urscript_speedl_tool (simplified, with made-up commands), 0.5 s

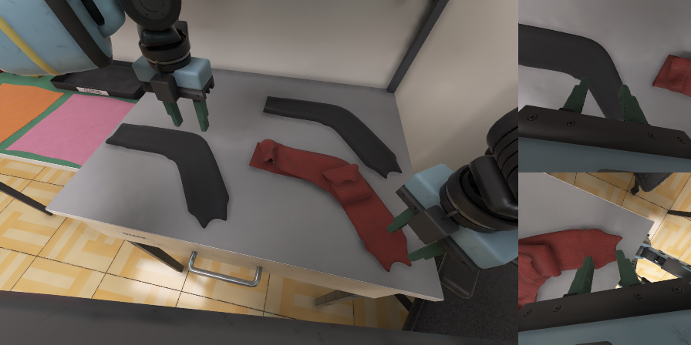R 230 331 104, 0 100 1, 37 1 -93, 36. L -137 292 330, -1 100 -1, 97 0 -24, 47. Base. Head 5 55. Camera 504, 0 82 57, 100 0 0

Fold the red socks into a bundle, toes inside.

right: speedl(in_tool([-0.013, -0.020, 0.068, -0.01, 0.01, 0.11]), a=5)
right: rq_move(172)
left: speedl(in_tool([0.000, 0.000, 0.000, 0.00, 0.00, 0.00]), a=5)
left: rq_move(146)
set_base([0.000, 0.000, 0.000])
set_head([0.00, 0.00])
